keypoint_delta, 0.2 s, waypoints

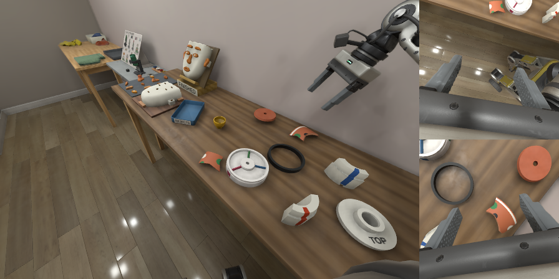R 355 225 433, -35 93 12, -2 -14 99, 88. L -256 28 90, 37 85 38, 71 0 -70, 79. Base. Head -10 44. Camera 433, 0 69 72, 100 0 0

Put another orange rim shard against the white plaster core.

R501500500500500500500500500 L500500501499500499501500501 B504500522 E500500
